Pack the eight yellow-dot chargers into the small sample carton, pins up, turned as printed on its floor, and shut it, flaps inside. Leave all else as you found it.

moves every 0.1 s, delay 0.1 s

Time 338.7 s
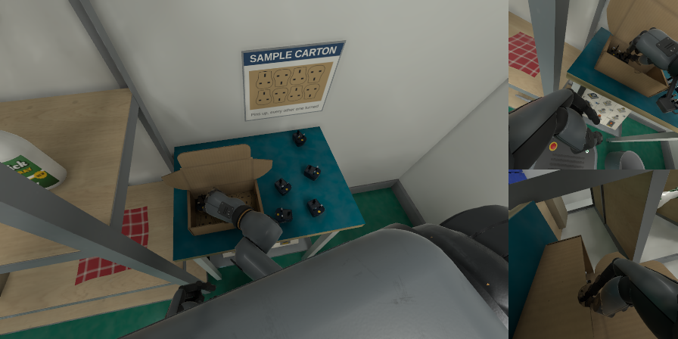C558 R469659321479570568409460513000t516538624i524552625m506544567r487541559e561617223 L472670257580555523553453429004t517468623i525439625m506456575r487460567e449588150 E479557

Rt501502500i500499500
Rt500499500i500501500
Rt500498500
Rt500498500i500502501
Rt501498500i501504501
Rt501495500i501511501m500500502r500500502
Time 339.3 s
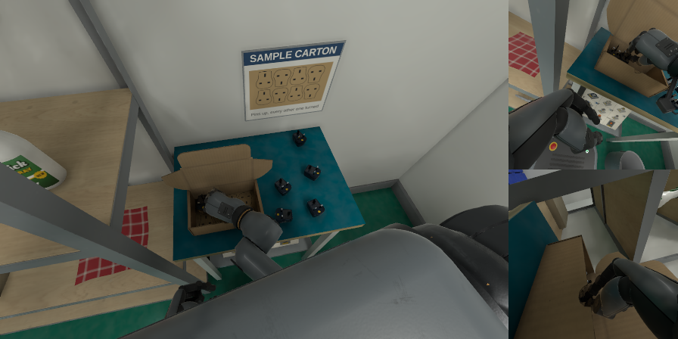C558 R470659321479570568409460513000t516535624i524554626m506544567r487541559e561617223 L472670257580555523553453429004t517468623i525439625m506456575r487460567e449588150 E479557

Rt501494499i501510499m500500504r500499504
Rt501497499i501506499m500500506r500499505
Rm500500505r500499505
Rt500501500m500500504
Ri500499500r500500502
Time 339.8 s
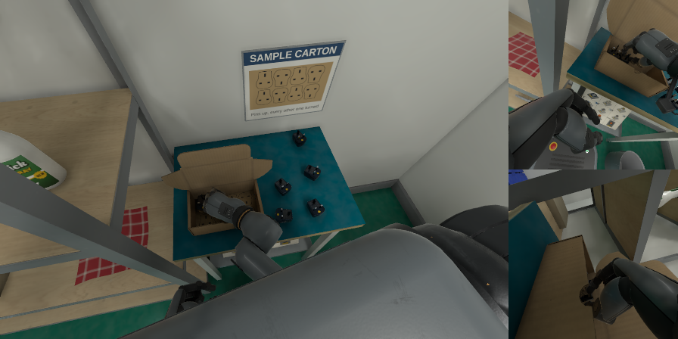C558 R470659321479570568409460513005t517531623i525562625m506544574r487540565e561617223 L472670257580555523553453429004t517468623i525439625m506456575r487460567e449588150 E479557

R500498499r500500501
R500494499r500500501
R500488498
R501479497
R506474498500499500500
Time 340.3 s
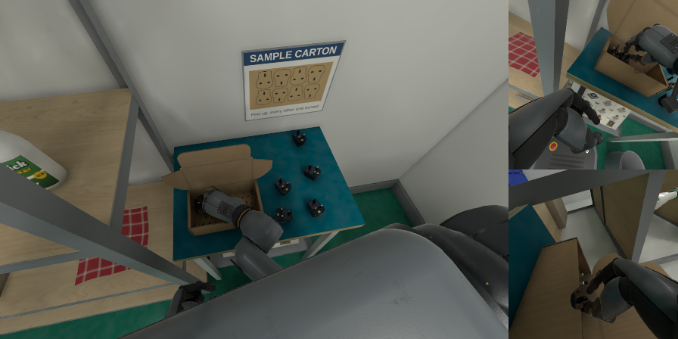C558 R470654320479570568409460513005t517531624i525561625m506544575r487540567e562616222 L472670257580555523553453429004t517468623i525439625m506456575r487460567e449588150 E479557

R527478507501495501500
R549484516502491502500
R560486521503488502500
R561485522503488502500
R558483521503488501500
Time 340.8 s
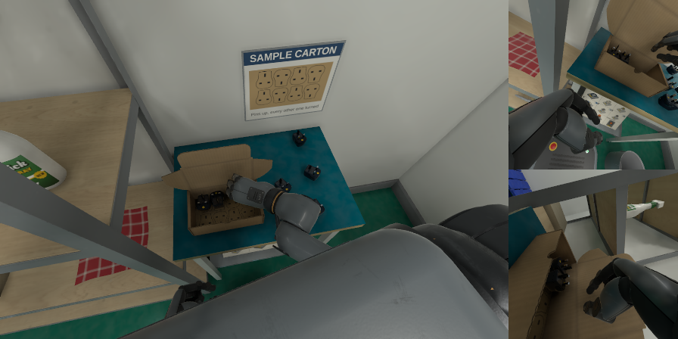C558 R493645327467567566409458498004t517531624i525561625m506544575r487540567e598605242 L472670256580555523553453429004t517468623i525439625m506456575r487460567e448588150 E479557

R554481519504486501500
R550478518505482502500
R545479516505481502500e530429545
R528486511503487501500
R511496504
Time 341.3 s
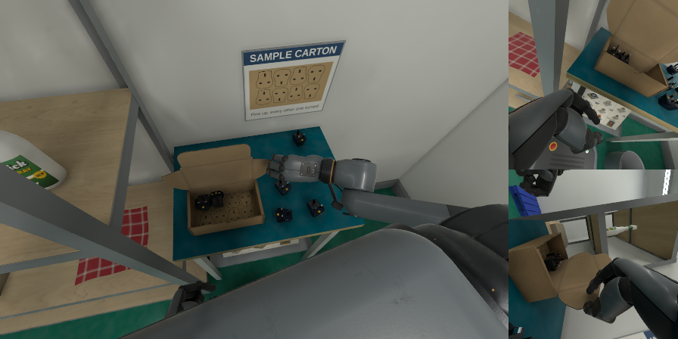C558 R516634336448562559415456472004t517531624i525561625m506544575r487540567e619574263 L472670257580555523553453429004t517468623i525439625m506456575r487460567e449588150 E479557

R501500500501499499500
hold
hold
R501501501
hold
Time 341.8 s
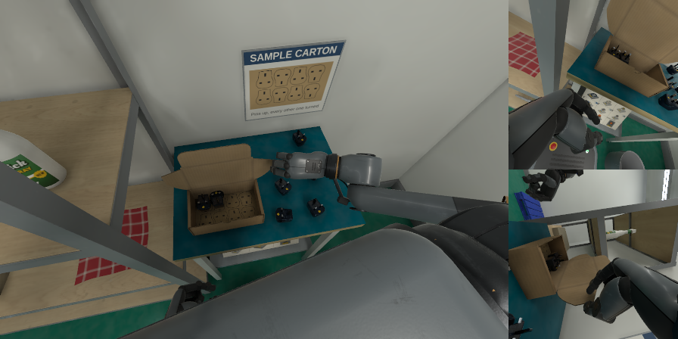C558 R517634336447562558415457469004t517531624i525561625m506544575r487540567e620570266 L472670257580555523553453429004t517468623i525439625m506456575r487460567e449588150 E479557

hold
hold
hold
R501502500
R503514503
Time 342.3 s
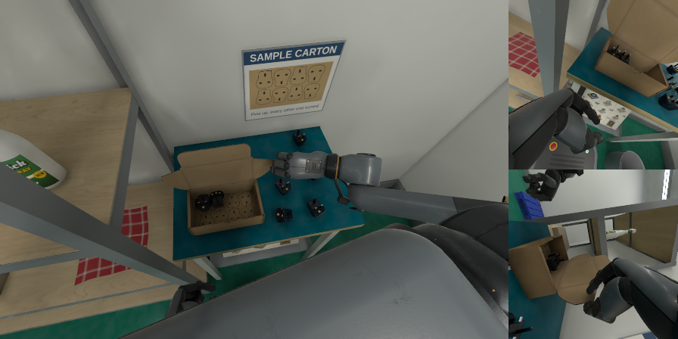C558 R518634336447562559415457469004t517531624i525561625m506544575r487540567e620570266 L472670257580555523553453429004t517468623i525439625m506456575r487460567e449588150 E479557

R506527506500499500500
R507533507
R508534507500499500500
R507534507
R507532507500499500500
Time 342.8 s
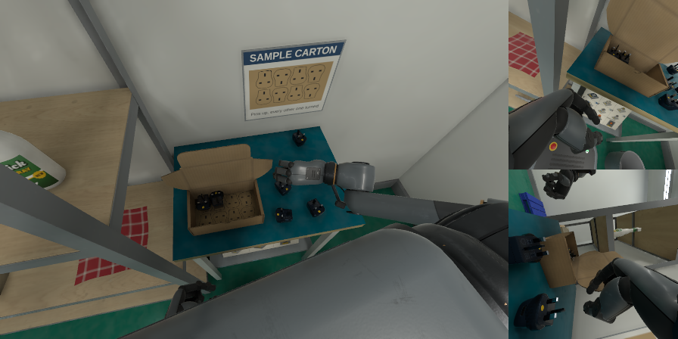C558 R521651340446561558416457468004t517531624i525561625m506544575r487540567e616579269 L472670257580555523553453429004t517468623i525439625m506456575r487460567e449588150 E479557

R505526505
R503519502
R501512501
R500507500
R500503500
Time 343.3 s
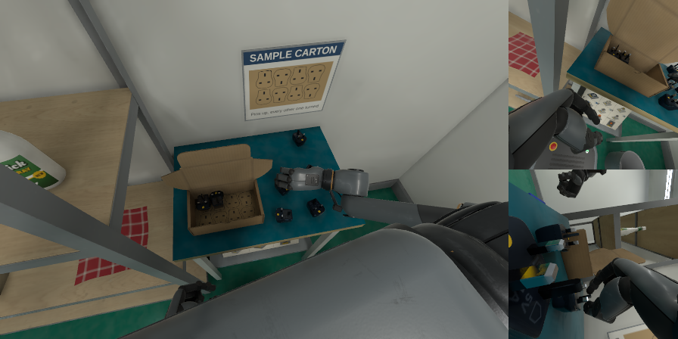C558 R523660341446561557416457467004t517531624i525561625m506544575r487540567e613585271 L472670257580555523553453429004t517468623i525439625m506456575r487460567e449588150 E479557

hold
R500500500
hold
Rt500503500i500497500
Rt500505500i499495500
Rt500505500i499494500
Rt500505500i499494500
Rt500505500i499494500
